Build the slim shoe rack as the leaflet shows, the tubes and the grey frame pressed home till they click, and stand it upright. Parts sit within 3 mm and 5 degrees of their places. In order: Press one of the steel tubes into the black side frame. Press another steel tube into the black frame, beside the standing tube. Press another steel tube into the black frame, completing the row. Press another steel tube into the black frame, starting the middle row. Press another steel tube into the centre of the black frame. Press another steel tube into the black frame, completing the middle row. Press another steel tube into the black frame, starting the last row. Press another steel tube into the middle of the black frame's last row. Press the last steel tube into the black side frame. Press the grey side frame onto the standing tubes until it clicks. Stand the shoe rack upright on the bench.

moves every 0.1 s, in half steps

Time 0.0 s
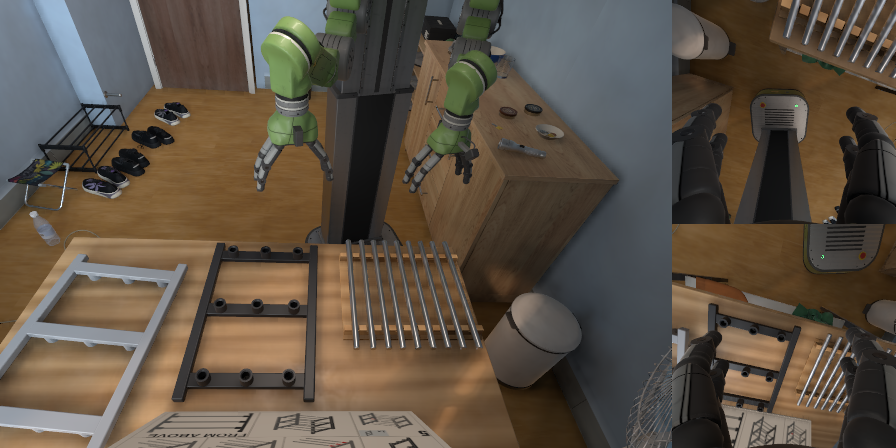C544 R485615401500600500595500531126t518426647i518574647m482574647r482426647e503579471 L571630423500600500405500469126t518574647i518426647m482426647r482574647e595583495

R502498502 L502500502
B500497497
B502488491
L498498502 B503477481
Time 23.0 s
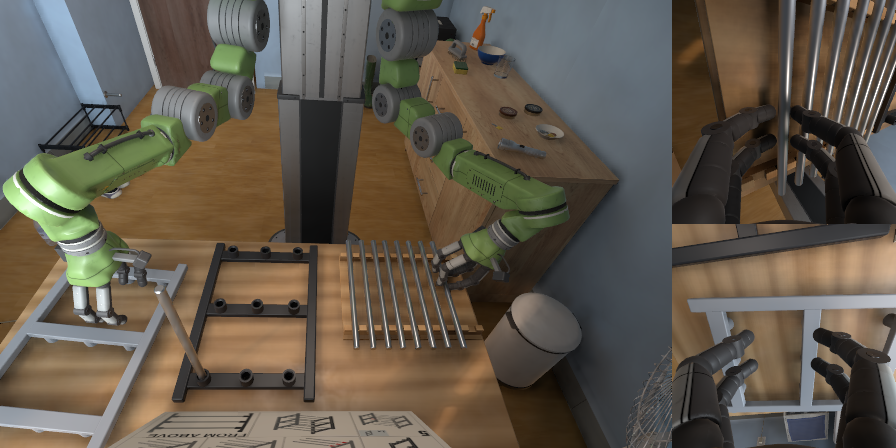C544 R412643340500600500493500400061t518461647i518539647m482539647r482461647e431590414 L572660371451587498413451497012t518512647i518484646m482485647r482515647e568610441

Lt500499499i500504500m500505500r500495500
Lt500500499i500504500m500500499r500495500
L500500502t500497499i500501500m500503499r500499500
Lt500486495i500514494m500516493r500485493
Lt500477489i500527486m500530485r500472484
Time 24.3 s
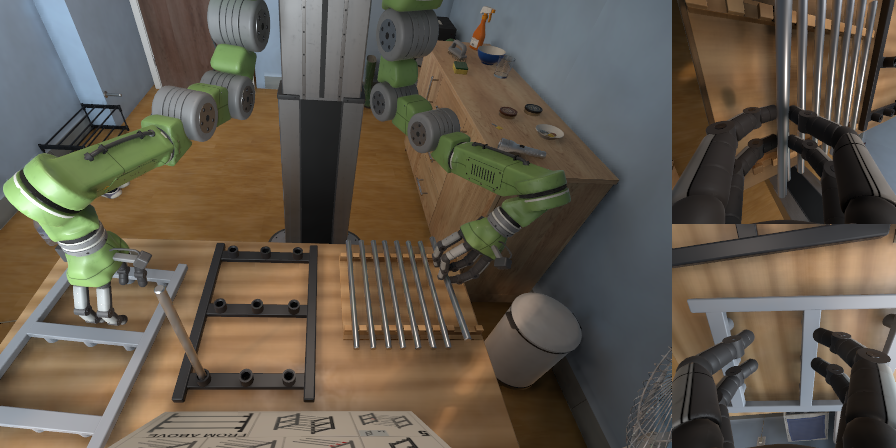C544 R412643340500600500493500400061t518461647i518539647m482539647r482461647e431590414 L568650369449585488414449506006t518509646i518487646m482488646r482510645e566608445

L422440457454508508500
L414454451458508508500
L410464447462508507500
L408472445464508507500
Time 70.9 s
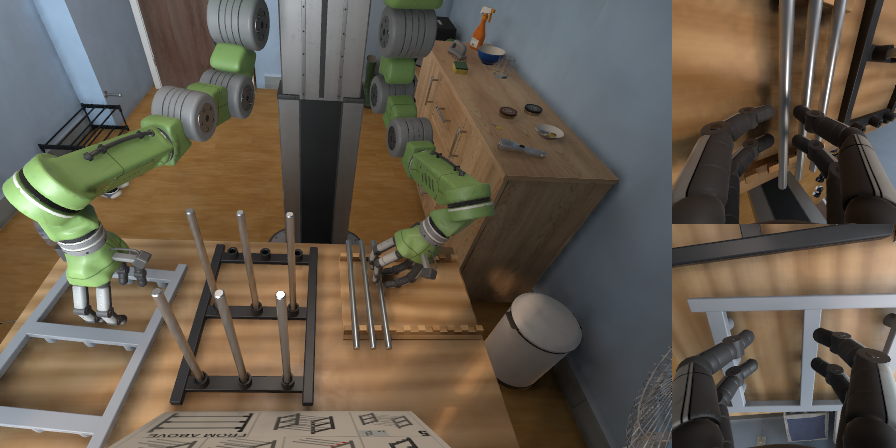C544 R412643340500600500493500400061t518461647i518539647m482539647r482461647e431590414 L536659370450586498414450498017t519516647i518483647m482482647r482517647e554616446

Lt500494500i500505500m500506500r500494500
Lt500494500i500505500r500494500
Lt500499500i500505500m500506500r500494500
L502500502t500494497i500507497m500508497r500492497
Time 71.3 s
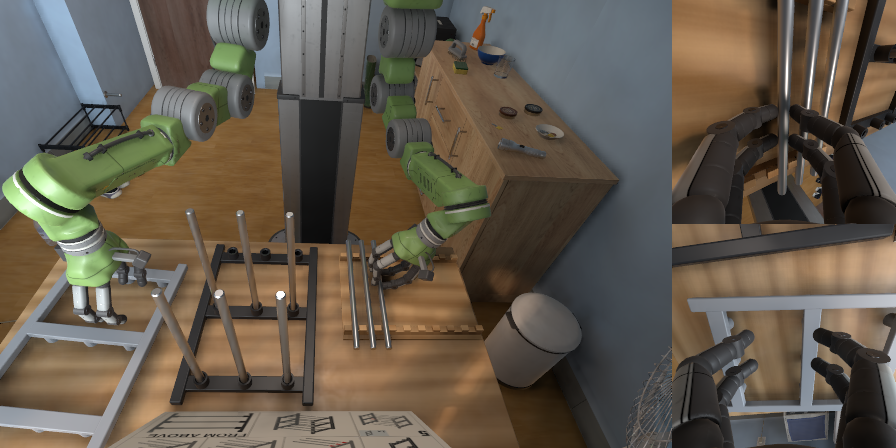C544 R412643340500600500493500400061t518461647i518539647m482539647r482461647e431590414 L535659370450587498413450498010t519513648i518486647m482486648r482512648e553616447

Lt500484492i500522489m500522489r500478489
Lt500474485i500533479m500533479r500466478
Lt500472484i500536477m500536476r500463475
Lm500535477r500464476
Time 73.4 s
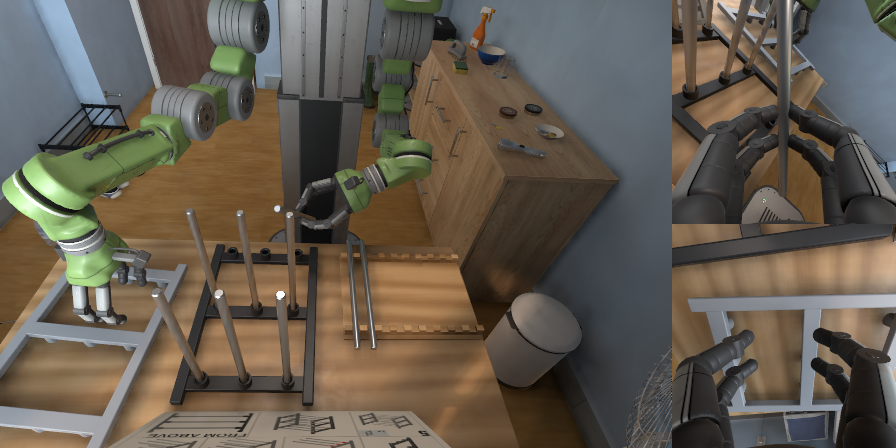C544 R412643340500600500493500400061t518461647i518539647m482539647r482461647e431590414 L492631386414545476453449572006t519510646i518488646m482488646r482511646e547629475

L396480504461522523500
L400482500461524523500
L404486496459524522500
L412490493459522524500
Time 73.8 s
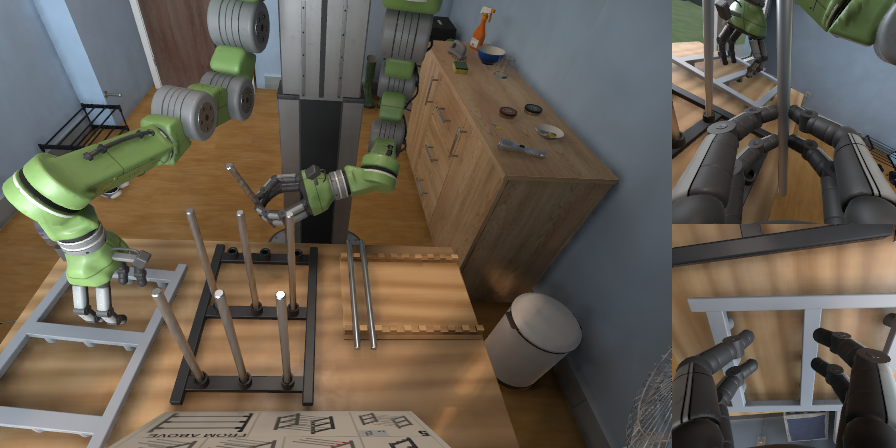C544 R412643340500600500493500400061t518461647i518539647m482539647r482461647e431590414 L467626387404523482476469592006t519510646i518488646m482488646r482511646e544633470

L424496491459522524500
L440502490459522522500
L454508488461522521500
L472514489473516515500
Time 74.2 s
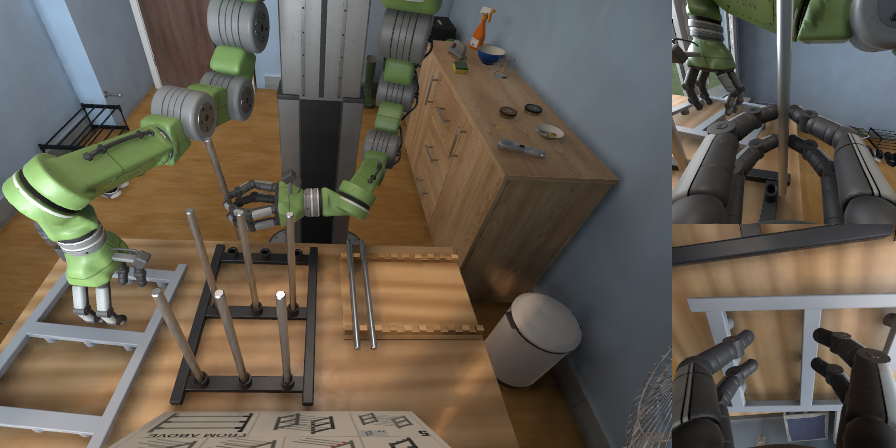C544 R412643340500600500493500400061t518461647i518539647m482539647r482461647e431590414 L454626385400503495494494600006t519510646i518488646m482488646r482511646e540636461

L486518493484508509500
L494512500
L500504502
Lt499475485
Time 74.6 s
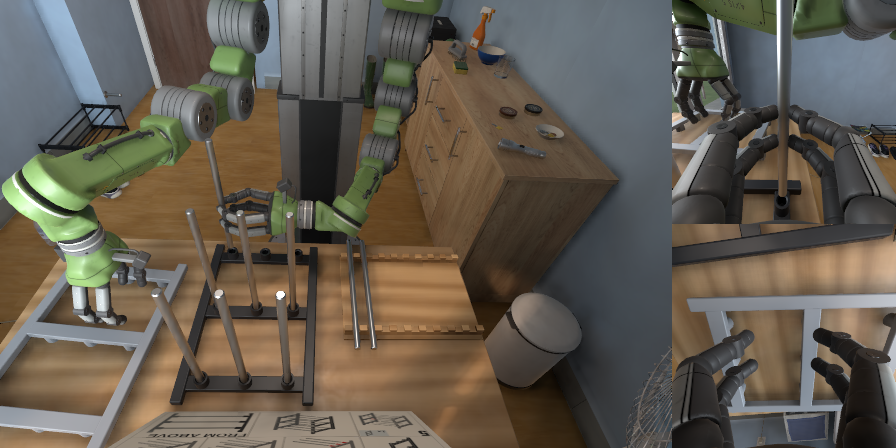C544 R412643340500600500493500400061t518461647i518539647m482539647r482461647e431590414 L452628384400499498498501600006t519510646i518488646m482488646r482511646e539636458

hold
hold
hold
L502506502
L502514502
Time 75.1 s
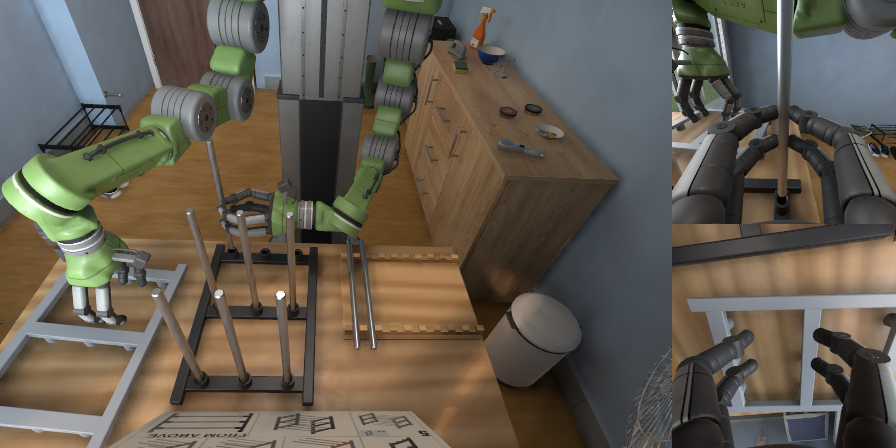C544 R412643340500600500493500400061t518461647i518539647m482539647r482461647e431590414 L452628384400499498498501600006t518510646i518488646m482488646r482510646e539636458

L502520502
L502522502
L502528502
L502528502
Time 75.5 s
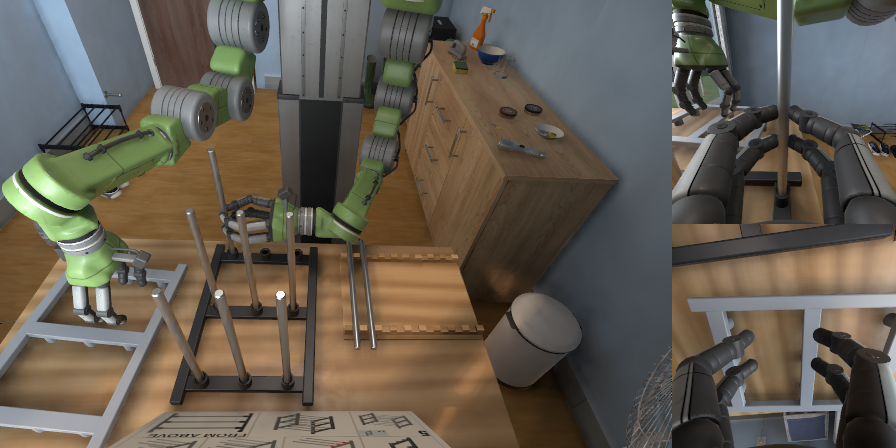C544 R412643340500600500493500400061t518461647i518539647m482539647r482461647e431590414 L452634384400499498498501600006t518510646i518488646m482488646r482510646e539637459

L502526502
L502526502502500498500
L502528502
L502532502
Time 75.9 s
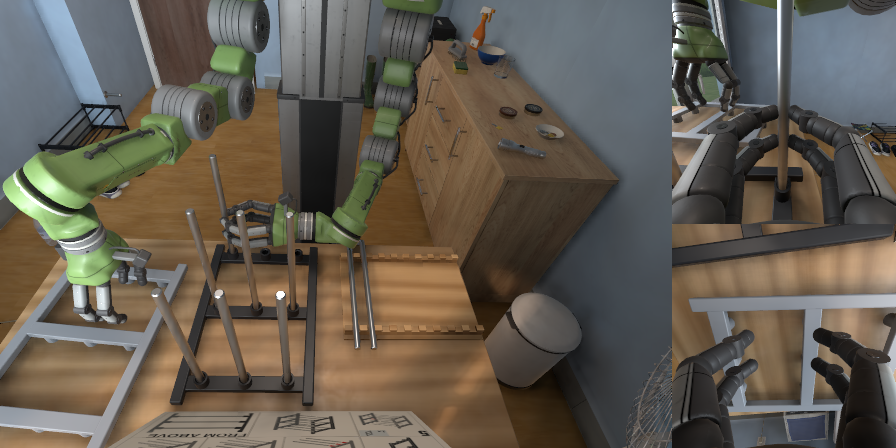C544 R412643340500600500493500400061t518461647i518539647m482539647r482461647e431590414 L452636384400498498498501600006t519510646i518488646m482488646r482511646e539638458

L500532502
L502532502504500494500
hold
hold
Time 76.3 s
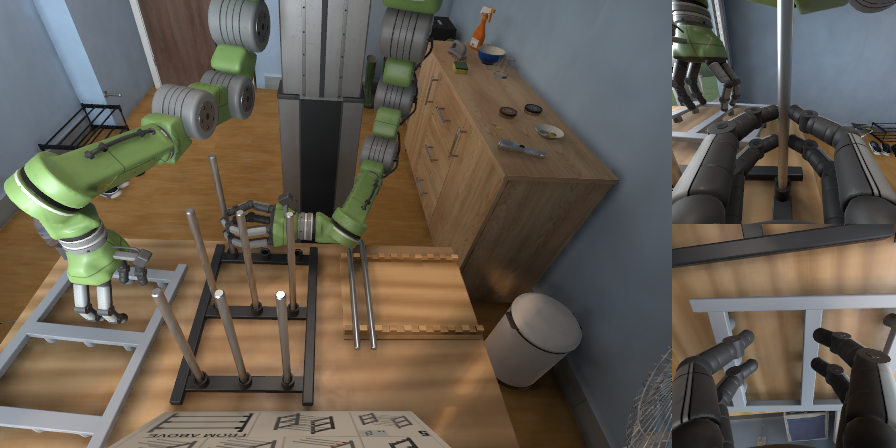C544 R412643340500600500493500400061t518461647i518539647m482539647r482461647e431590414 L452637384400498498498501600006t519510646i518488646m482489646r482511646e539638458

L500516502502500498500t500480490i500528485m500528485r500472485
L500502502500500500500t500493497i500510496m500510496r500490496
L500500502t500501500i500499500m500499500r500501500
Lt500501500r500501500
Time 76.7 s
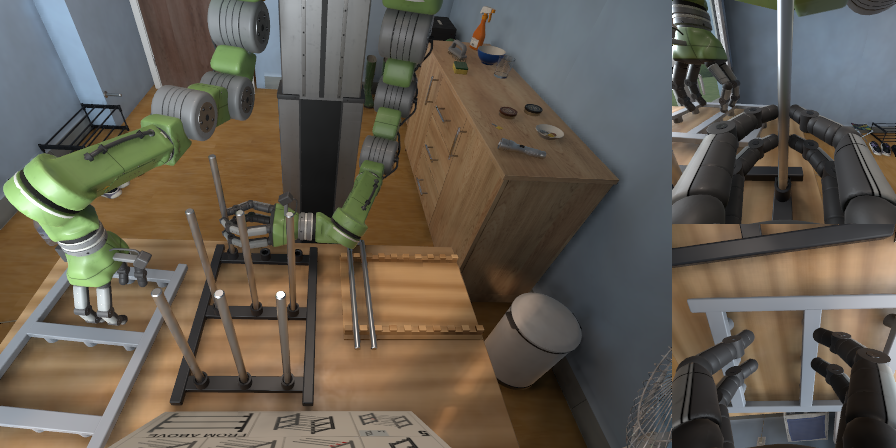C544 R412643340500600500493500400061t518461647i518539647m482539647r482461647e431590414 L452636384400498498498501600008t519512647i518487646m482488646r482512647e539638458

Lt500501500i500499500m500499500r500501500
Lt500502500i500498500m500498500r500501500
Lt500506500i500495500m500495500r500506500
L504498502t500508500i500491500m500491500r500508500
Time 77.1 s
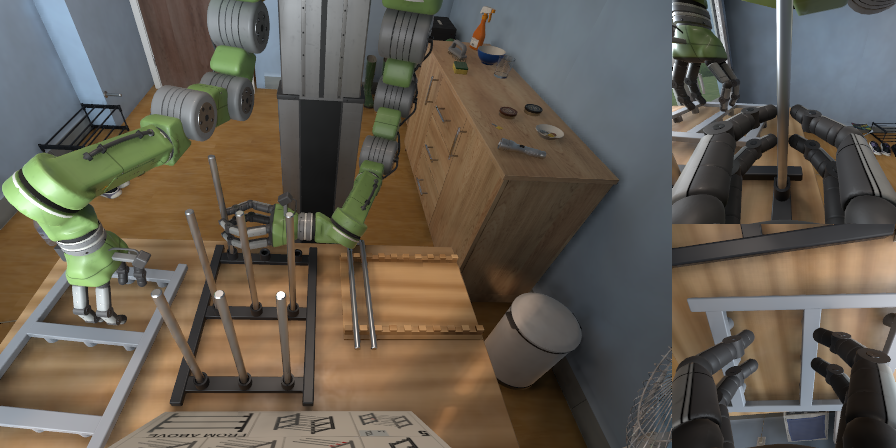C544 R412643340500600500493500400061t518461647i518539647m482539647r482461647e431590414 L452637384400499498498501600014t519515647i518484647m482485647r482514647e539638458

L516498503
L532498501502500500500t499504500i500496500m500496500
L558500500510494494500
L578500499520488489500i500501500
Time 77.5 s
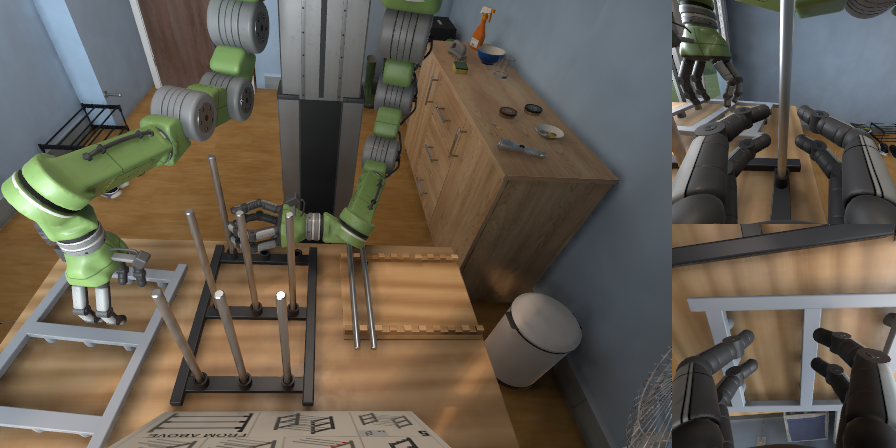C544 R412643340500600500493500400061t518461647i518539647m482539647r482461647e431590414 L458637383400500496496498600028t518521647i518478647m482478647r482521647e541638460

L584502499531482483500
L578502497537478479500
L576504493541478480500
L576504489541478480500
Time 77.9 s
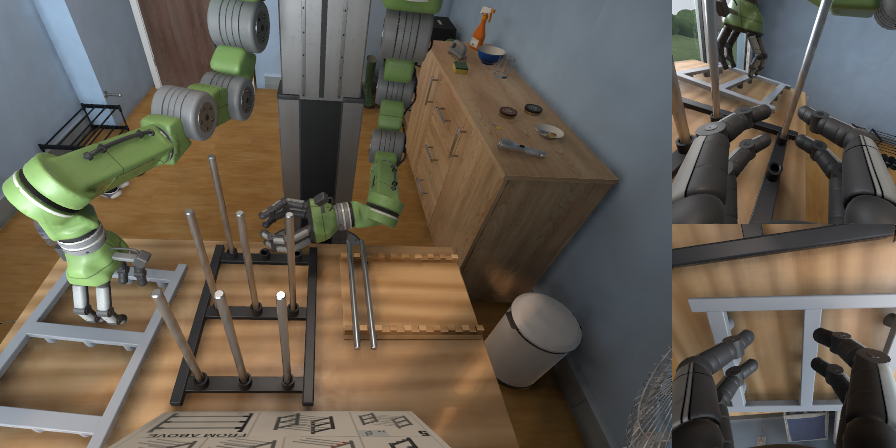C544 R412643340500600500493500400061t518461647i518539647m482539647r482461647e431590414 L475638382403516484480475595027t518522647i518478647m482478647r482521647e545637468

L581506487541478478500
L587506487541476478500
L591506485541476478500
L593508485541478478500
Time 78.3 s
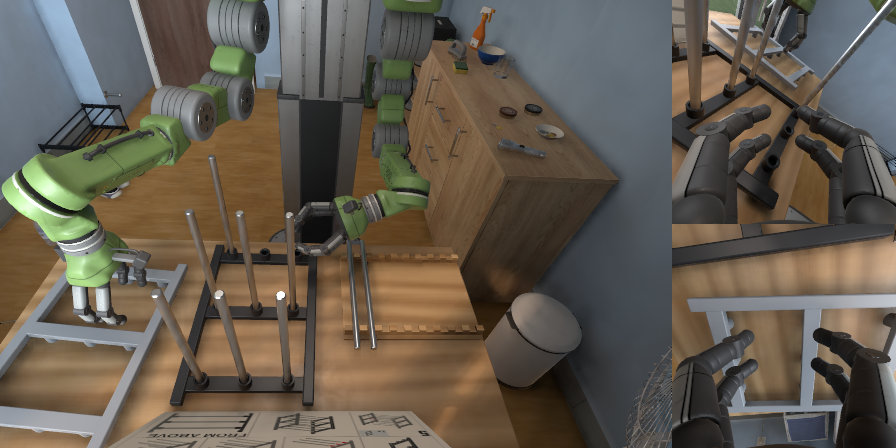C544 R412643340500600500493500400061t518461647i518539647m482539647r482461647e431590414 L492640379410537476460454579027t518522647i518478647m482478647r482521647e547633469

L593508483541478478500
L591508483541478476500
L587508483541478476500
L585510483541478478500
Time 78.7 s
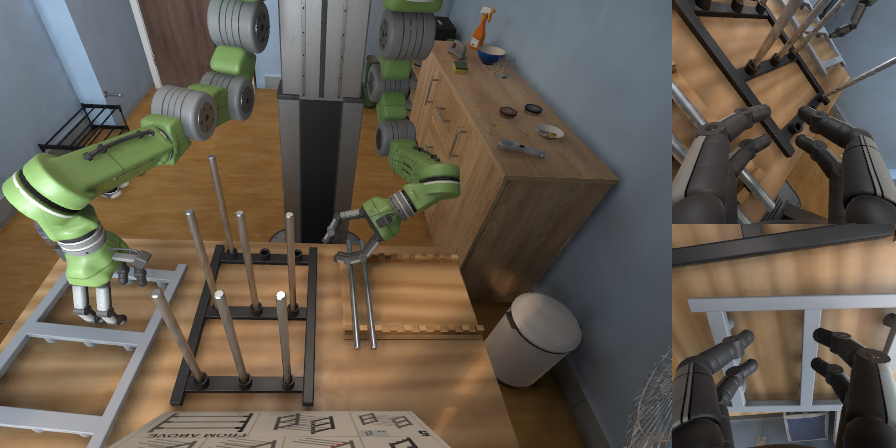C544 R412643340500600500493500400061t518461647i518539647m482539647r482461647e431590414 L511643375422557476441442556027t518522647i518478647m482478647r482521647e550627464

L577510483541476478500
L571510485541476476500
L558510488541478476500
L550512490541478478500
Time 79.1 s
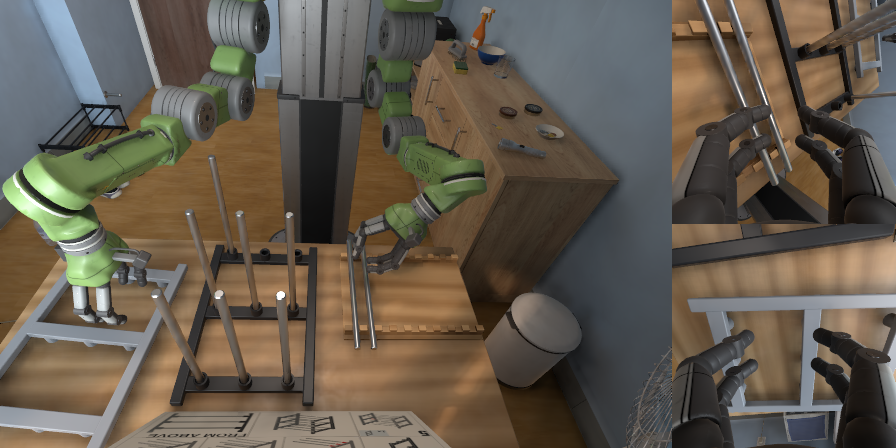C544 R412643340500600500493500400061t518461647i518539647m482539647r482461647e431590414 L526646372436575484424440527027t518522647i518478647m482478647r482521647e552619455

L536516491541478478500
L526518493539478477500
L512520496527484483500
L500522498514490491500
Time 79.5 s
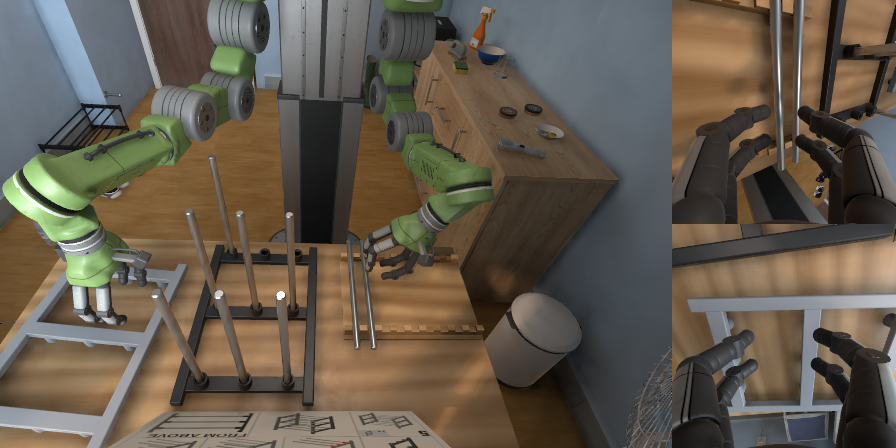C544 R412643340500600500493500400061t518461647i518539647m482539647r482461647e431590414 L533650370448586497414448500027t518522647i518478647m482478647r482521647e553612447

L496516502
hold
hold
hold
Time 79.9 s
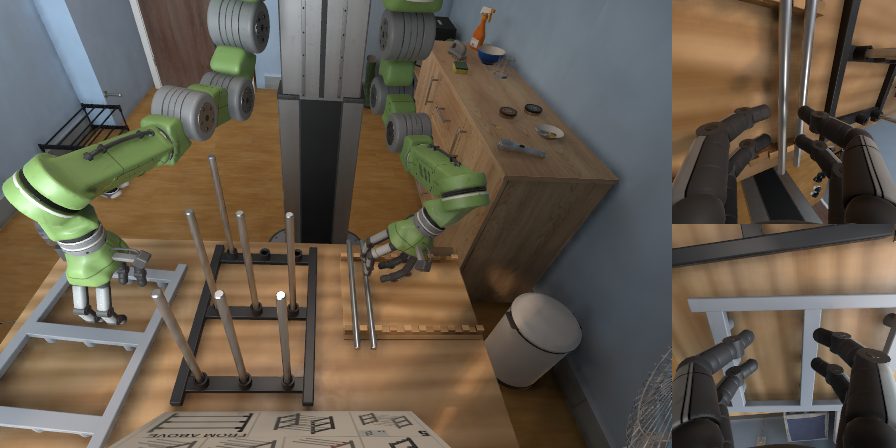C544 R412643340500600500493500400061t518461647i518539647m482539647r482461647e431590414 L532652370450586498414450497027t518522647i518478647m482478647r482521647e552612446

L490522500t500497500i500503500m500503500r500497500
L478544499t500495500i500505500m500505500r500495500
L478540501t500495500m500505500r500495500
L488522502t500495500i500505500m500505500r500495500
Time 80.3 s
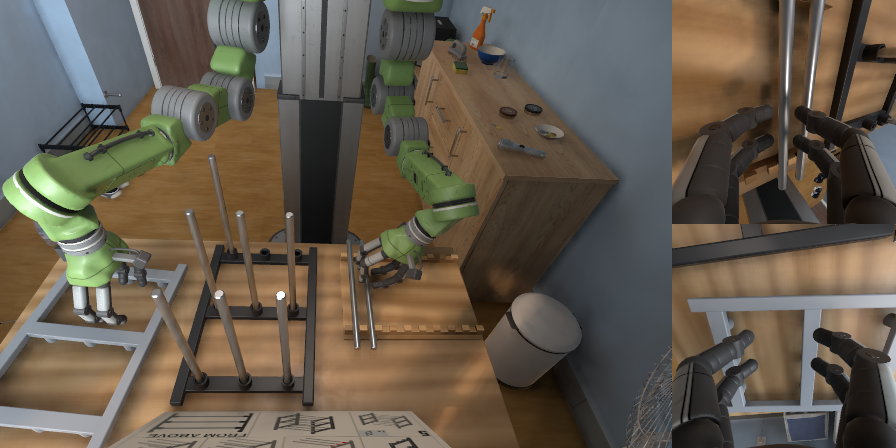C544 R412643340500600500493500400061t518461647i518539647m482539647r482461647e431590414 L529659370450586499414450497019t518517647i518482647m482482647r482518647e551616447

Lt500495500i500505500m500505500r500495500
Lt500495500i500505500m500505500r500495500
Lt500495500i500505500m500505500r500494500
Lt500499500i500505500m500505500r500494500
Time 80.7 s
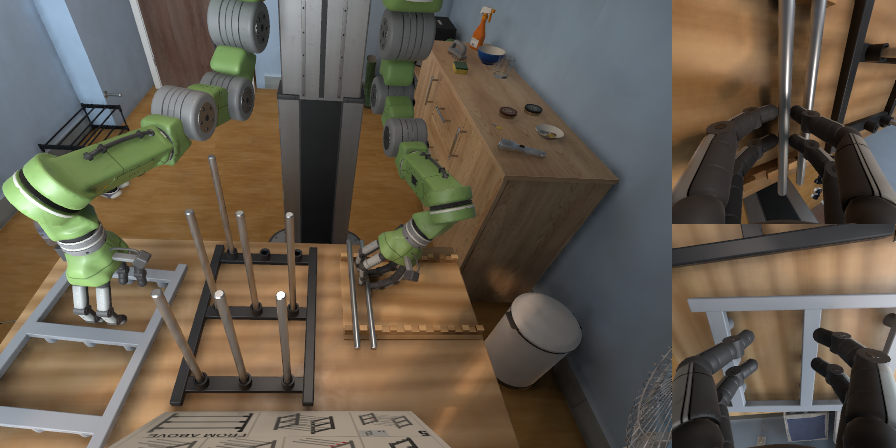C544 R412643340500600500493500400061t518461647i518539647m482539647r482461647e431590414 L528660370450586498414450497010t518513647i518486647m482486647r482513647e551616447

Lt500494498i500508497m500508497r500492497
Lt500484492i500522489m500522489r500478488
L500500502t500475486i500534479m500534479r500466478
Lt500474485i500536477m500536477r500464476
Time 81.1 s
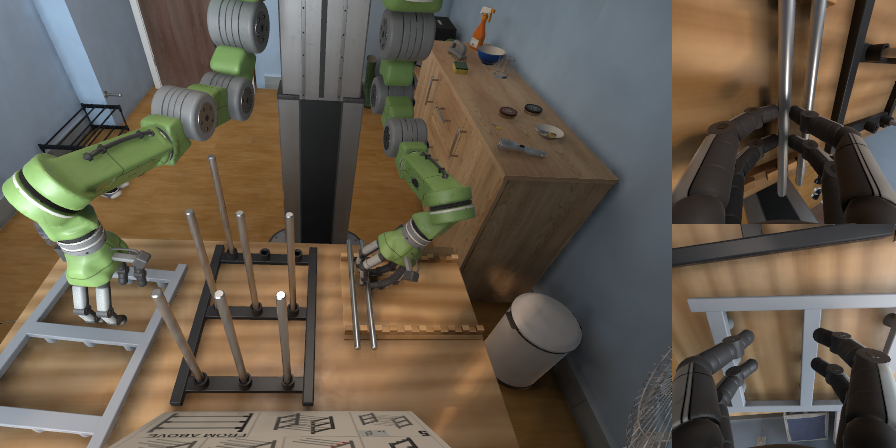C544 R412643340500600500493500400061t518461647i518539647m482539647r482461647e431590414 L528660370450586498414450497006t518511646i518488646m482488646r482511646e551616447

hold
L502496502r500466478
L502484504498502500500
L500468506494504502500
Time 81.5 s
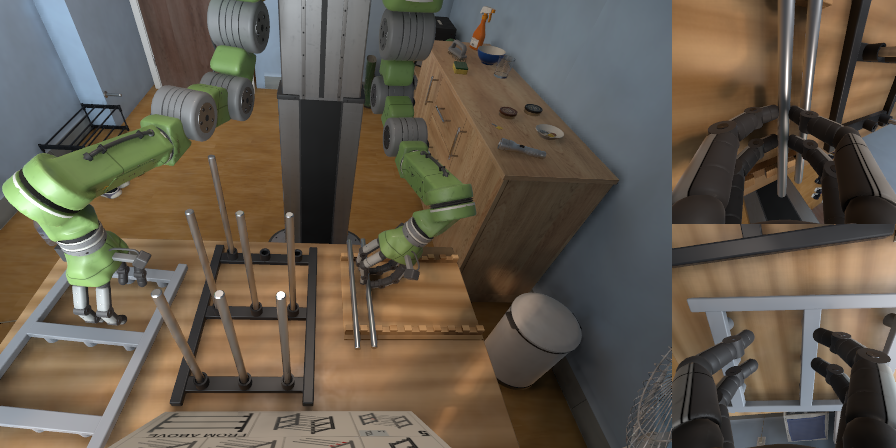C544 R412643340500600500493500400061t518461647i518539647m482539647r482461647e431590414 L528658370450586498414450499006t518510646i518488646m482488646r482510646e551616447

L493446514482510509500
L485432523469518517500
L475434531461524523500
L467444535457526524500
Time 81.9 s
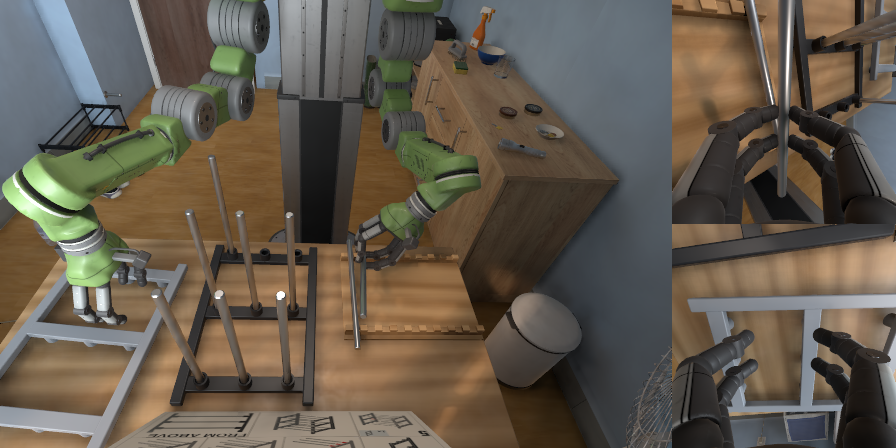C544 R412643340500600500493500400061t518461647i518539647m482539647r482461647e431590414 L524645374439578486421442522006t518510646i518488646m482488646r482510646e551616455

L455452534457526524500
L445458532457526524500
L435462530457526526500
L429466527457526526500
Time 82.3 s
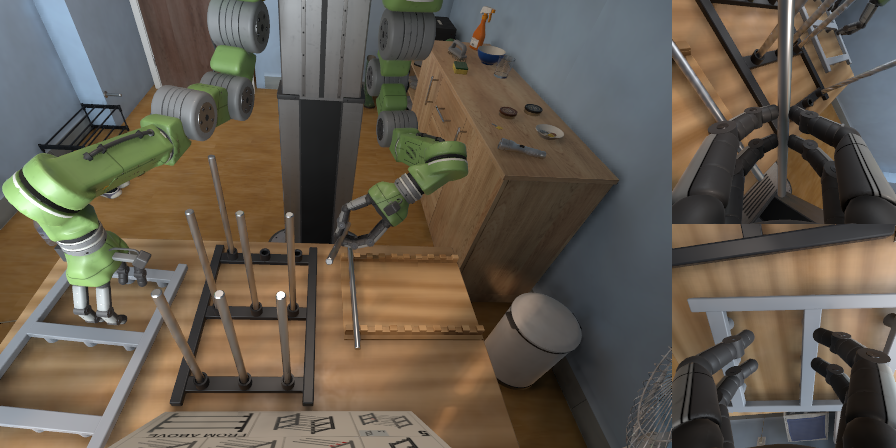C544 R412643340500600500493500400061t518461647i518539647m482539647r482461647e431590414 L511636380423560477439442554006t518510646i518488646m482488646r482510646e549621466

L423468525457526524500
L419470523457526524500
L415472519457526524500
L415476515457526526500
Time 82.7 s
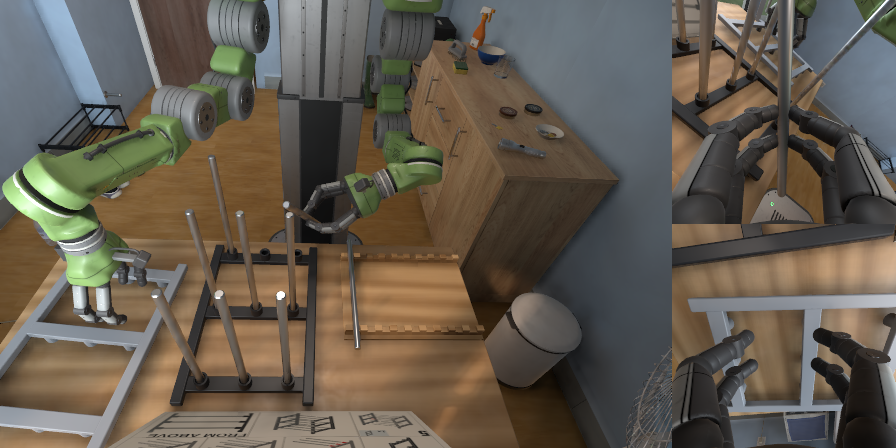C544 R412643340500600500493500400061t518461647i518539647m482539647r482461647e431590414 L494629384411539477460454579006t518510646i518488646m482488646r482510646e548627472

L420480509457524526500
L426482505457524524500
L434488502457526524500
L440494500457526524500
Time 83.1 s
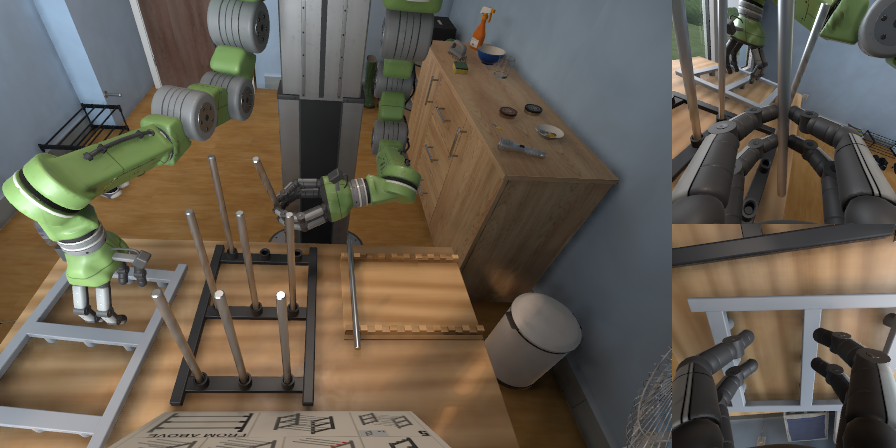C544 R412643340500600500493500400061t518461647i518539647m482539647r482461647e431590414 L480626385403519484479473594006t518510646i518488646m482488646r482510646e546631470

L452502498457524524500
L464506497459522522500
L476514497471516517500
L486518497484510509500
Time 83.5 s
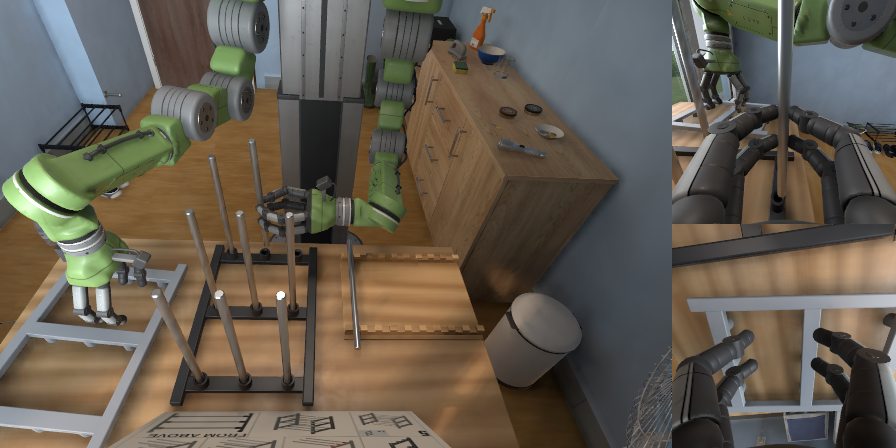C544 R412643340500600500493500400061t518461647i518539647m482539647r482461647e431590414 L471627384400501497497498600006t518510646i518488646m482488646r482510646e544634463

L496514500492504504500
Lt500476487i500536477m500536477r500466479
L502498502
hold
hold
